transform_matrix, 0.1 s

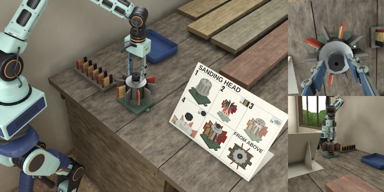R 419 -344 175, 0 2 -100, 9 100 2, 52. Base. Camera -578 -928 1105, 65 35 -68, 50 -87 3
matrix: -0.996 0.092 0.000 0.419 0.092 0.996 0.020 -0.344 0.002 0.020 -1.000 0.175; gripper: 0.052
base: 0.000 0.000 0.000

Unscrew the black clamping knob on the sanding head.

matrix: -0.993 0.116 0.005 0.418 0.116 0.993 0.020 -0.345 -0.002 0.020 -1.000 0.175
